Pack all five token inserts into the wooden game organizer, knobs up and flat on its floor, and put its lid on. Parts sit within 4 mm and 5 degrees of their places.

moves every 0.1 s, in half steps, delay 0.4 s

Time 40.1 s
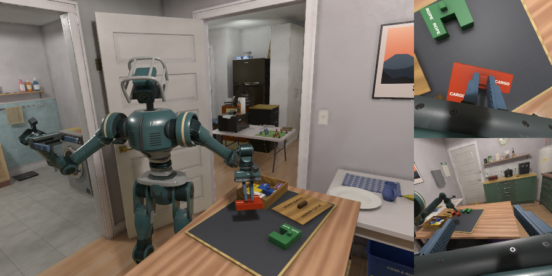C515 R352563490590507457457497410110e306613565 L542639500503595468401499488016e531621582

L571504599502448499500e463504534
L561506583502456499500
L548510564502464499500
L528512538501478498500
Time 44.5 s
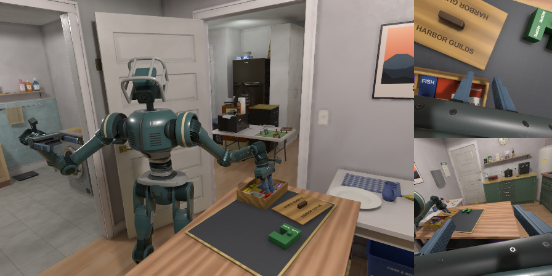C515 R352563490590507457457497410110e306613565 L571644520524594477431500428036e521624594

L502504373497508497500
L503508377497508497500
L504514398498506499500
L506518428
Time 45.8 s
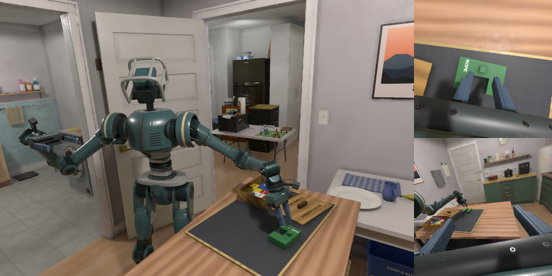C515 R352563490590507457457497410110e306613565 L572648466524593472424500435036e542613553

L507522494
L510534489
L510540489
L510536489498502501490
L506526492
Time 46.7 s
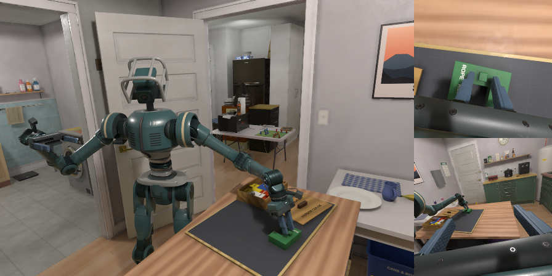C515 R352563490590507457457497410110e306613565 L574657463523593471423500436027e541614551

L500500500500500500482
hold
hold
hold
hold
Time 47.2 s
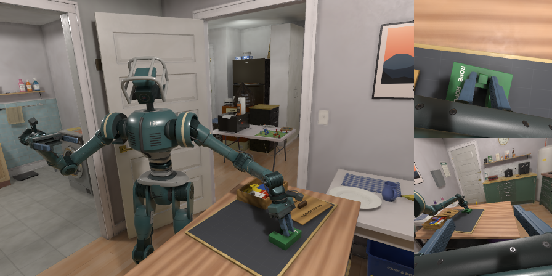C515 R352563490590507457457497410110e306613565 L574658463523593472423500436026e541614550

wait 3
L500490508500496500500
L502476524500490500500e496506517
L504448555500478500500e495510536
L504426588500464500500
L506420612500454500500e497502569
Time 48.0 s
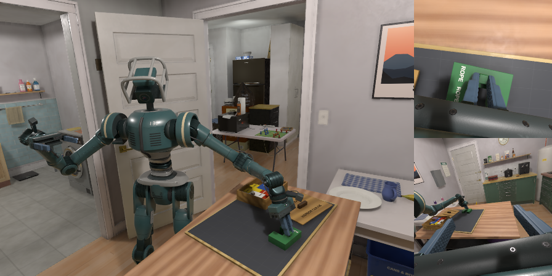C515 R352563490590507457457497410110e306613565 L574658463523593472423500436016e540614550

L505434625500448500500e505482583
L506460628502446499500e509466597
L506482628502446499500e495478592
L506494628502444499500e473504579
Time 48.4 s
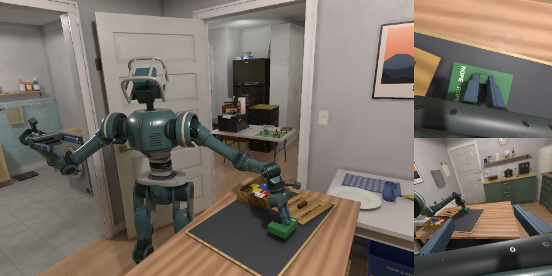C515 R352563490590507457457497410110e306613565 L575649474528593475434499425016e540616557

L507500630501444502500e467504579
L507500630501446502500e467494581
L507500630502446499500
L506500628502446499500
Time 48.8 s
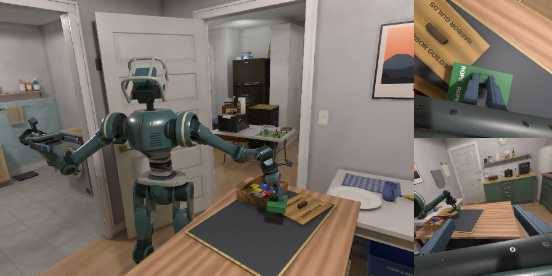C515 R352563490590507457457497410110e306613565 L577639500535593487467499406016e540612576

L506500628500446500500
L506500628500446500500
L506500628500446500500
L506500627502446501500
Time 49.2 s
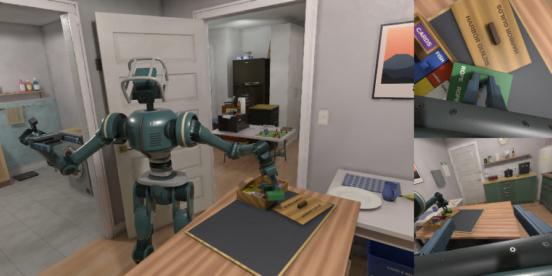C515 R352563490590507457457497410110e306613565 L578639528537593502507499400016e532613593

L505500623502448501500
L505504608500456500500
L504508586500464500500
L503510551502478499500
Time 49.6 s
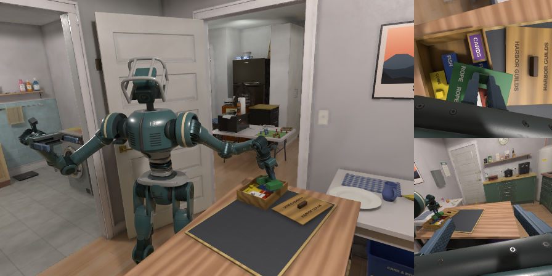C515 R352563490590507457457497410110e306613565 L580639555533593516545499411016e521615604

L502510522502490499500
L502508506
L500506500
hold
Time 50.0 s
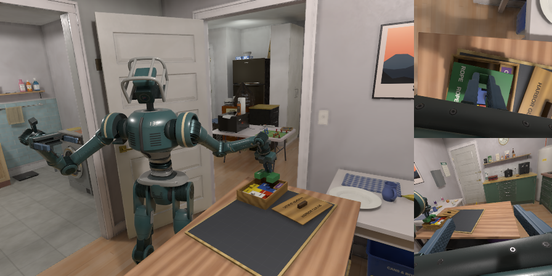C515 R352563490590507457457497410110e306613565 L581640578525593525572499431016e514615610

hold
hold
L500500500
L500504500
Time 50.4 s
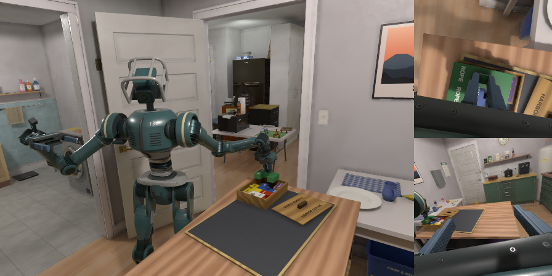C515 R352563490590507457457497410110e306613565 L582642581524593527575500434016e513615611

L500514500
L500520500
L500524500
L500526500
L499526498
L498526501
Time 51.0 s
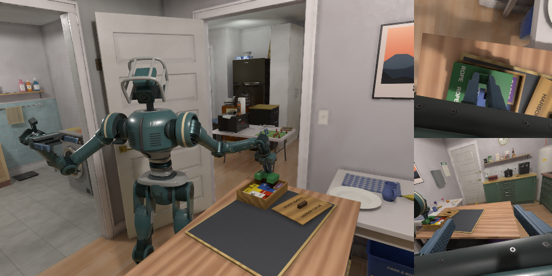C515 R352563490590507457457497410110e306613565 L582644581524593527575500434016e512615611

L498526501
L500526500
L500524500
L500522500
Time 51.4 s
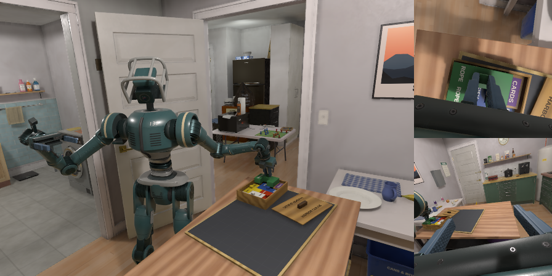C515 R352563490590507457457497410110e306613565 L582649581524593527575500434016e511617610

L500516500
L500508500
hold
L500500500
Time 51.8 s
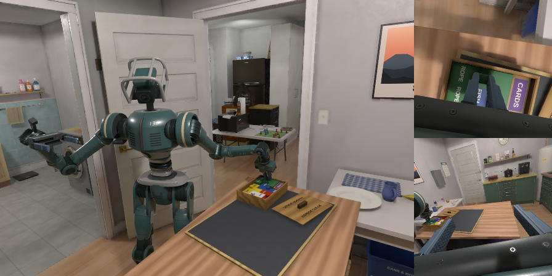C515 R352563490590507457457497410110e306613565 L582655581524593527575500434016e509619610

hold
hold
L499500498500502500510
hold
L500500500500500500500
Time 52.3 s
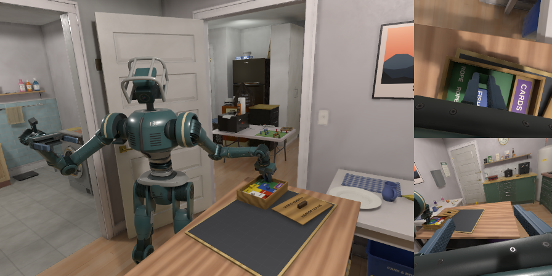C515 R352563490590507457457497410110e306613565 L582658581524593527575500434016e509619610

hold
L500498500
L500490500
L501476496500500500510e505500497
L508452475500502500500
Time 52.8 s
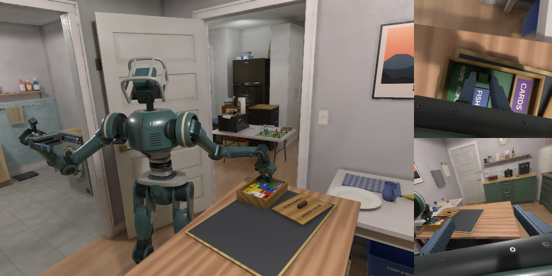C515 R352563490590507457457497410110e306613565 L582658581524593527574500433026e508619610

L517432448500506500500e555472488
L529436414500508500500e580460475
L537456389500510500500
L541480378500512500500
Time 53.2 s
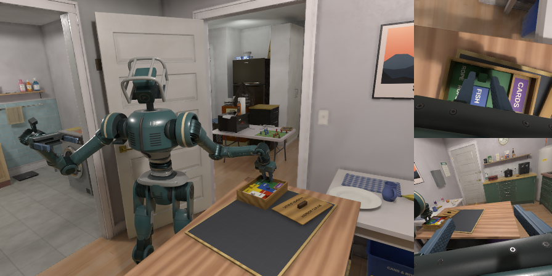C515 R352563490590507457457497410110e306613565 L582654580524593527575500433034e509619610

L542494374500512500500e582470427
L542500374500512500500e577464422
L544500375500512500500
L544506377499512498500
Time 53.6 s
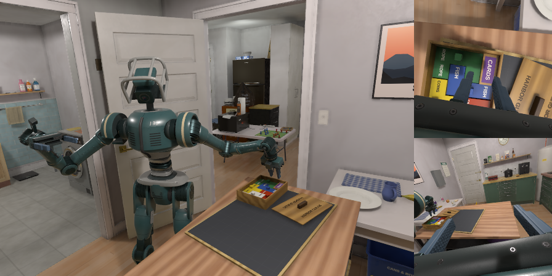C515 R352563490590507457457497410110e306613565 L588642561526593525570500428036e524613603

L543510386499512498500
L534516417499508498500
L526518448499506498500
L515516478498504501500
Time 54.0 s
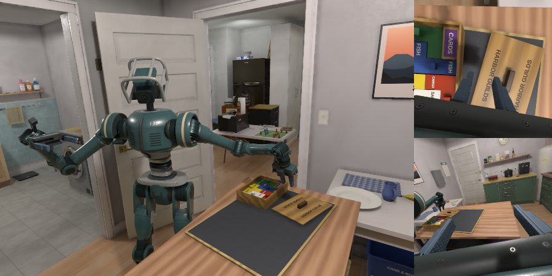C515 R352563490590507457457497410110e306613565 L597642534528593524563500423036e540607585

L507510494
hold
hold
hold
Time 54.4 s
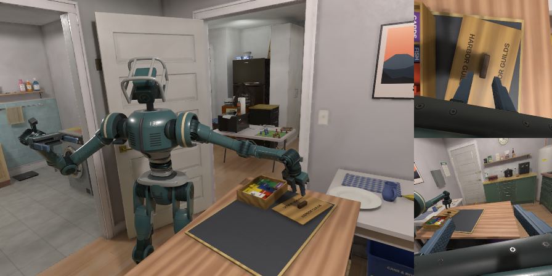C515 R352563490590507457457497410110e306613565 L604645518530593522559500419036e547603569

L501508502
L505516505
L511534510
L516552512
L519560516
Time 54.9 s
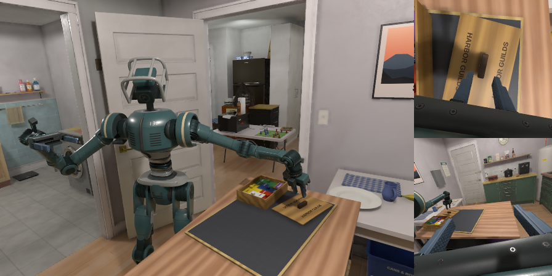C515 R352563490590507457457497410110e306613565 L604646518530593522559500419036e547603568

L521558515499500498490
L515542511
L507522504
L502508501500500500500
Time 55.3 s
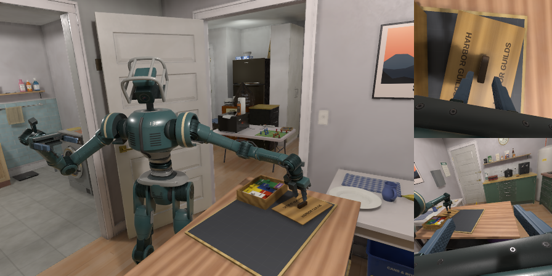C515 R352563490590507457457497410110e306613565 L606653519530593522559500419036e546605569

hold
hold
L499500498500500500482
hold
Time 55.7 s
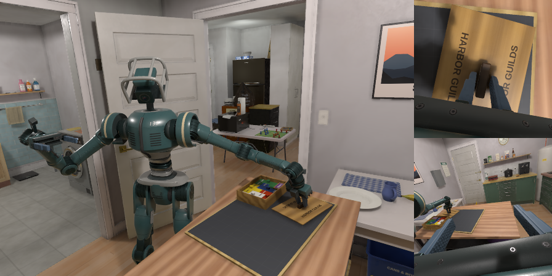C515 R352563490590507457457497410110e306613565 L609662521531593521559499419026e545607568

hold
hold
hold
hold
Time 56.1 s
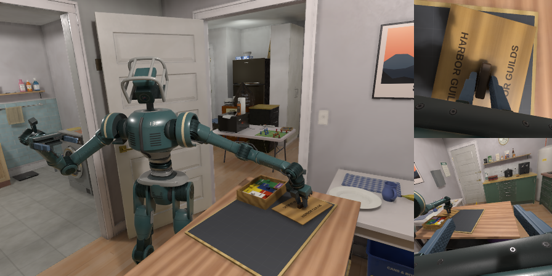C515 R352563490590507457457497410110e306613565 L609663521530593522559500419020e545607568

L500490500
L500476500
L500448500
L497426503
L482422517500498500500
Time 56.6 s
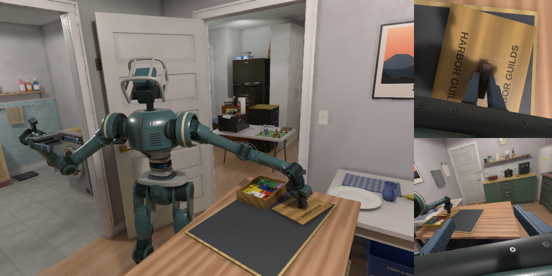C515 R352563490590507457457497410110e306613565 L609663521530593522559500419016e545607568

L463434534502494499500
L440460557502490499500
L422484574500488500500
L411496585501486502500
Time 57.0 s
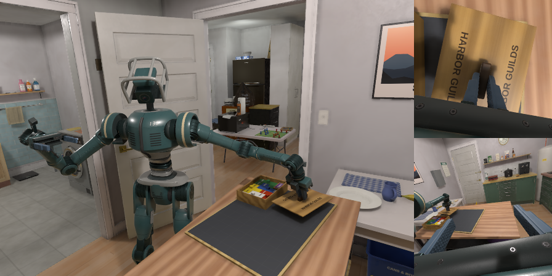C515 R352563490590507457457497410110e306613565 L609651522531593521559499419016e546604569

L407500588501484502500
L407502588501484502500
L409504586500484500500e424528573
L420506573500486500500
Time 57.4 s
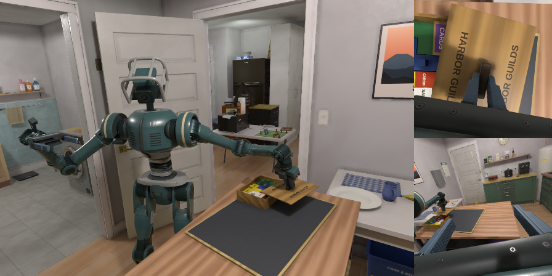C515 R352563490590507457457497410110e306613565 L595643535530593523564499423016e542606583

L436512558501490502500
L462514535
L483514515
L495510503500498500500
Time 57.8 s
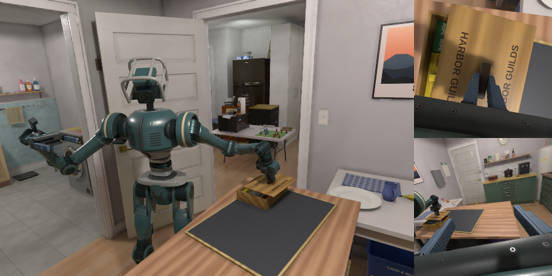C515 R352563490590507457457497410110e306613565 L576643553527593526572499431016e528612600

L500506500
hold
hold
hold
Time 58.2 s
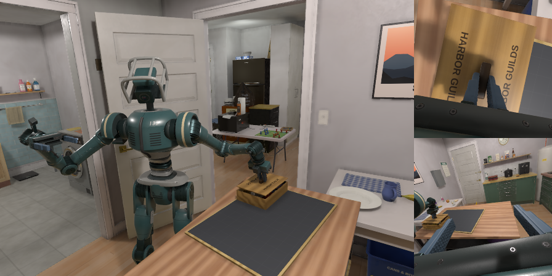C515 R352563490590507457457497410110e306613565 L569646560525593528574500433016e519614607

L500502500
L500504500
L498508501
L500512500
L500516500
L500516500
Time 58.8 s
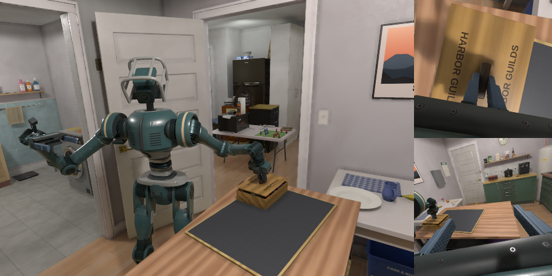C515 R352563490590507457457497410110e306613565 L570647560525593528575499434016e518614607

L498512501
L500506500
L500504500500500500500
hold
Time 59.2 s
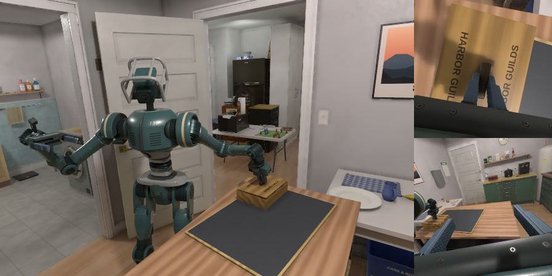C515 R352563490590507457457497410110e306613565 L570649560525593528575499434016e518615607

hold
L500500500
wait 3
L500500500500500500515
hold
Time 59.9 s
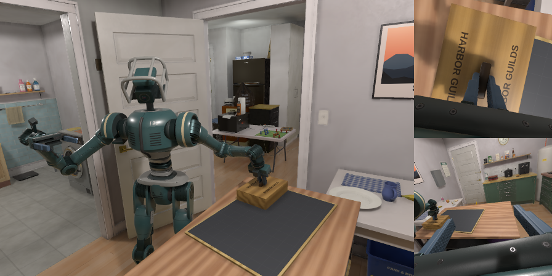C515 R352563490590507457457497410110e306613565 L569650560525593528575500434016e517615607

hold
hold
L500498500500500500520
L500494500
L502482501
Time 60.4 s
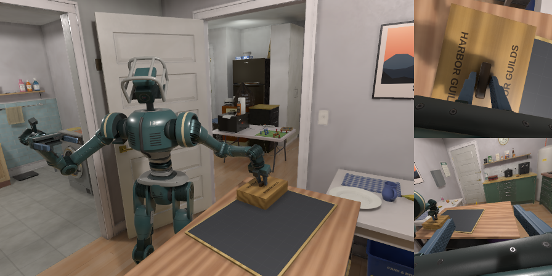C515 R352563490590507457457497410110e306613565 L569650560525593528575500434030e517615607

L510458499
L525436500
L549422500e554446494
L568420501e564428492
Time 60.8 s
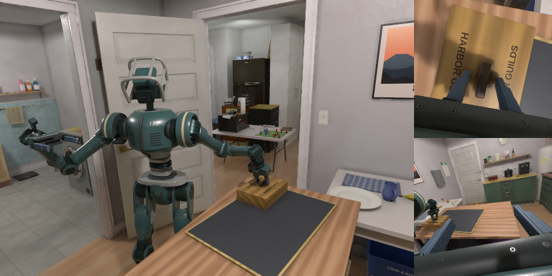C515 R352563490590507457457497410110e306613565 L569649560525593528575500434051e518615607

L576422499e560432484
L568436499e547448482
L543460499
L521480501
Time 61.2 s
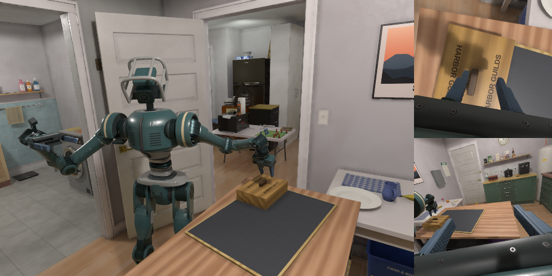C515 R352563490590507457457497410110e306613565 L577635560525593528575500434051e524609606

L509492502
hold
hold
hold
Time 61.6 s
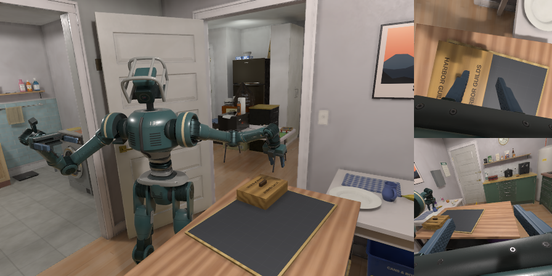C515 R352563490590507457457497410110e306613565 L589624559525593528575500434051e535598603

hold
hold
hold
hold
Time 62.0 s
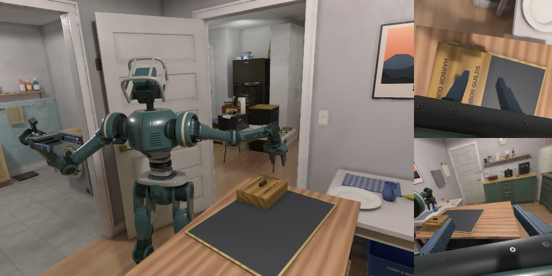C515 R352563490590507457457497410110e306613565 L589623559525593528575500434051e535597602

hold
hold
hold
hold
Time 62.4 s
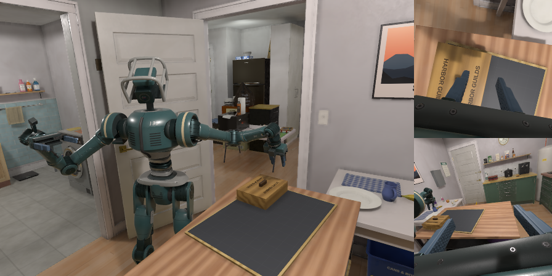C515 R352563490590507457457497410110e306613565 L589623559525593528575500434051e535597603

done
